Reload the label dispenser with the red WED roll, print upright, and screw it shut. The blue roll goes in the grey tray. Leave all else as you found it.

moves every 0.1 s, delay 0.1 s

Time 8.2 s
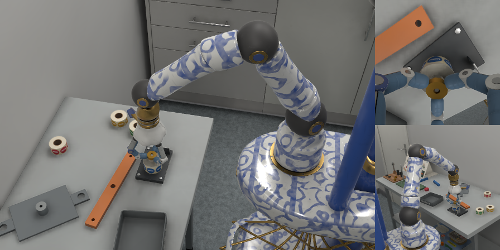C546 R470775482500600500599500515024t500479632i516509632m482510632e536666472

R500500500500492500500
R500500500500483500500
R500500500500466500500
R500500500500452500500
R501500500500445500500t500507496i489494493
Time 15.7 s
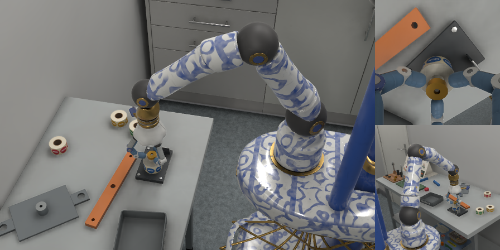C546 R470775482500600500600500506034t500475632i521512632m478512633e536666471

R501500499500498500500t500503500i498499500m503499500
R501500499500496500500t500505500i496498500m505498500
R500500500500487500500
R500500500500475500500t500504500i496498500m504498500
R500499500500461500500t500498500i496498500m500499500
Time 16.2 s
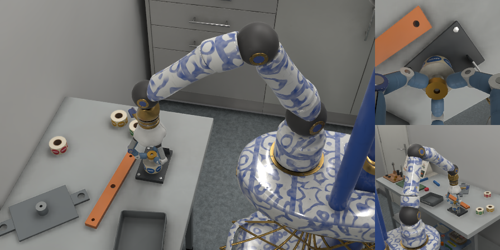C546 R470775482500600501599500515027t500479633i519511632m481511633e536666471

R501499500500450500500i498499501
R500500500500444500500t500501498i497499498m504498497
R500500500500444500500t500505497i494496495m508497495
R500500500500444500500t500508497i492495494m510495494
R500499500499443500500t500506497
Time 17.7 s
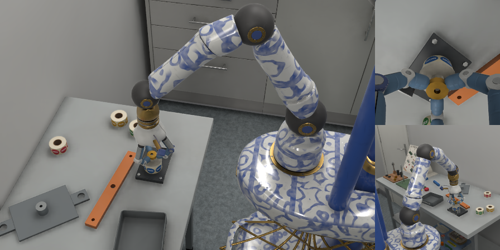C546 R470775482500600500400500501023t500480631i517510632m483509632e536665488

R501499501500444500500
R501499501500443500500
R501499501500443500500
R501499501500444500500
R501499501501444500500
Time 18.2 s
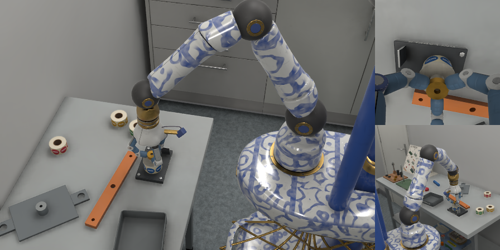C546 R470775482500600500458500409023t500480631i516510632m483509632e535666495

R501499501501443500500
R500499501500443500500
R500499501500444500500e498505518
R500499501500444500500
R500499501500443500500
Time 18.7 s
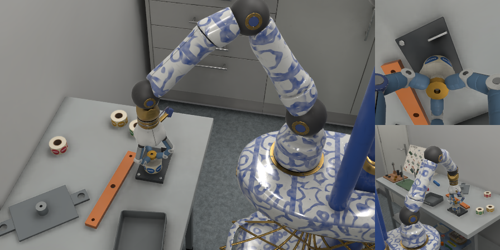C546 R470775481500600501558500419023t500480631i516510632m483509632e534668503

R500499501500443500500
R500499501500444500500
R500499501500444500500
R500499501500447500500i492496495m509496495
R500499501500466500500
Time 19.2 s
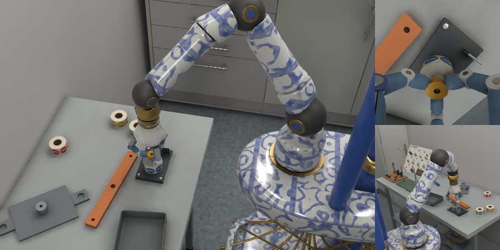C546 R470775482500600500600500499023t500480631i516510632m483509632e534670511

hold
hold
hold
Rt500503499i496498498m505498498
R500499500500504500500t500499500i499500500m501500500
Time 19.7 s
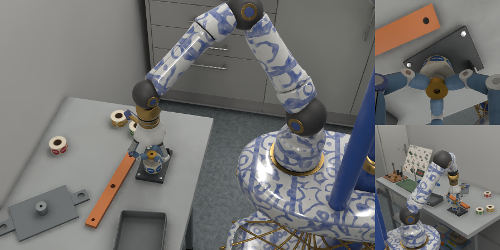C546 R470775482500600500596500529023t500480632i516510632m483509632e533672513

R500499500500514500500i501500500m499500500
R500500500500525500500t500498500i501501500m499501500
R500500500500539500500t500498499i502501499m498501499
R500500500500550500500t500497499i502502499m498501499
R500500500499555500500t500498500m497500500
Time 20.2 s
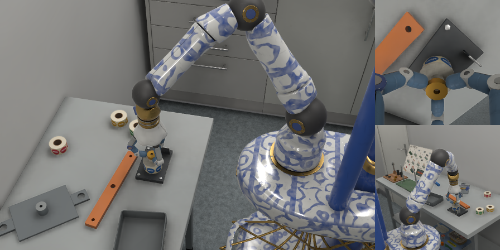C546 R470775482500600500599500484028t500477632i518511632m481511632e534670510

R500500500499556500500m498500500
R500499500500556500500i502501501
R500499499500557500500m499501500
R500499500500557500500t500500501i502500501
R500500500500557500500
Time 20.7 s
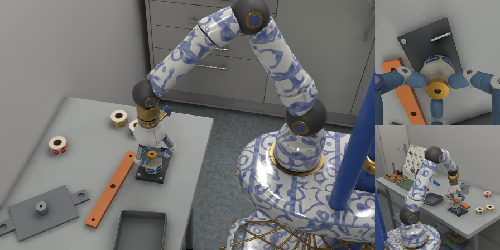C546 R470775482500600500525500403033t500475632i521513632m478512632e535666500

R500500500500556500500
R500500500500556500500
R500500500500556500500
R500499500500556500500
R500499500499556500500
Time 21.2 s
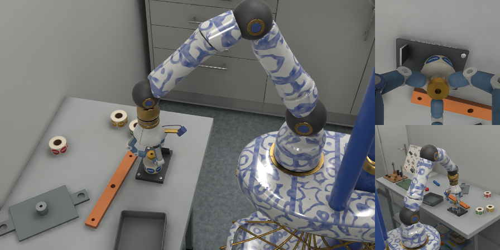C546 R470775482500600501437500422033t500475633i521512633m478512632e536665494

R500500500499557500500
R500500500500557500500
R500500500500557499500
R500500500500556500500
R500500501500556500500
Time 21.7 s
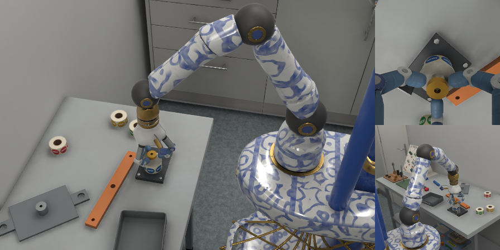C546 R470775482500600500401500516033t500475633i521512633m478512632e536665488

R501500500500557500500
R500500500500556500500
R500500500500556500500
R500499500500557500500
R500499500500557500500
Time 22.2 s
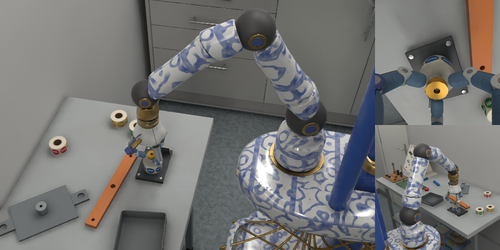C546 R470775482500600500465500594034t500475633i521512633m478512632e536665482

R500500500500556500500
R500500500500556500500
R501500500500556500500
R501500500500557500500
R500500500500557500500
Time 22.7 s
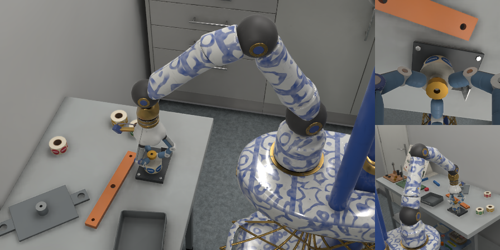C546 R470775482500600500563500577034t500475633i521512633m478512632e536665477

R500500500500556500500
R500500501501552499500
R500500500501533499500
R499500500500512500500
hold
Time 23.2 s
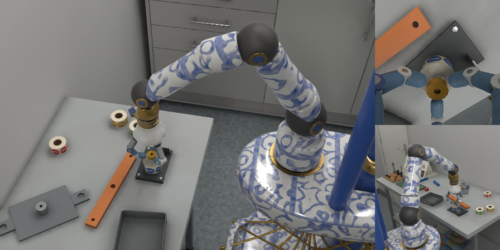C546 R470775482500600500600500506034t500475633i521512633m478512632e536666471

R500500501500500500500
hold
Rt500503500i498499500m502499500
R501499500500499500500t500505500i496498500m504498500
R501499500500496500500t500505500i496498500
R501499500500487500500t500504500i496498500m504498500
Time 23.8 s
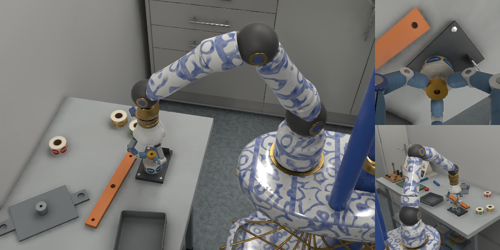C546 R470775482500600500600500507028t500479633i519511633m480511632e536666471

R500500500500475500500t500498500i496498500m502500500
R500500500500461500500i496497500m500501500
R500500500500450500500t500501499i498499499m503499499
R500500499500445500500t500505497i495497496m506497496
R500500499499443500500t500508496i492495493m510495494
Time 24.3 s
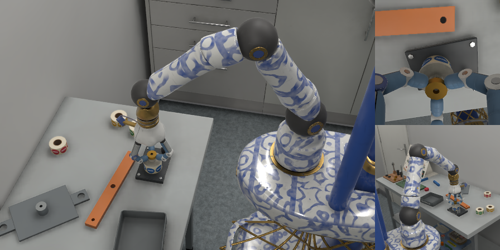C546 R470775482500600501568499574025t500479632i516510633m482510632e536665475

R501500500499443500500i491495493
R501499500500443501500i491495494
R501499500500444501500m508496496
R501499500500444500500i491495495
R501499500500443500500
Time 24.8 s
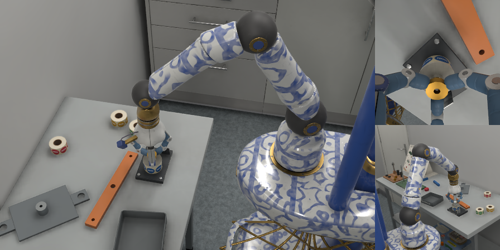C546 R470775482500600500480500598023t500480632i516509632m483509632e536664480

R501499500500443500500
R501499500500444500500
R501499500500443500500
R501499501500443500500
R501499501500443500500
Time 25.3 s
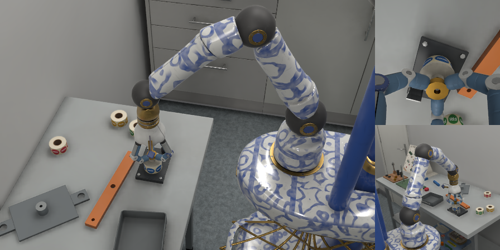C546 R470775482500600500402500521023t500480632i516510632m483510632e536664487

R501499501500444500500e499501514
R501499501500444500500
R501499501500443500500
R500499501500443500500
R500499501501444500500
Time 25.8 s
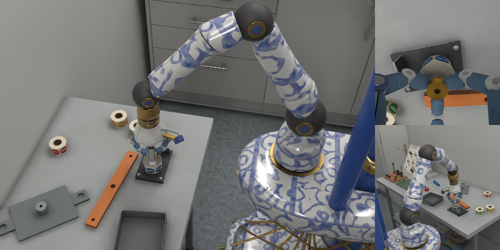C546 R470775482500600500426500433023t500480632i516510632m483510632e536665492

R500499501501444500500
R500499501500443500500
R500499501500443500500m509496494
R500499501500444500500
R500499501500444500500
